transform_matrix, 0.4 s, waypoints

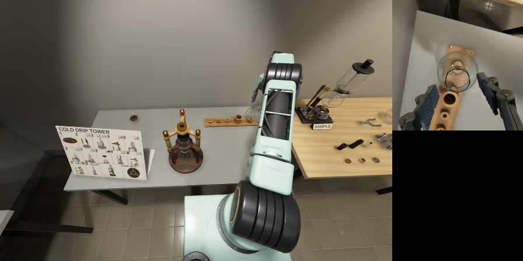R 661 -275 903, 0 0 -100, -87 -49 0, 68. Base. Camera -8 132 1575, 58 -2 -82, -4 -100 0
matrix: 0.493 -0.870 0.003 0.661 -0.870 -0.493 -0.004 -0.275 0.005 -0.001 -1.000 0.903; gripper: 0.068
base: 0.000 0.000 0.000

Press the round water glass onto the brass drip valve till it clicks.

matrix: 0.492 -0.871 0.002 0.662 -0.871 -0.492 -0.004 -0.275 0.005 0.000 -1.000 0.866
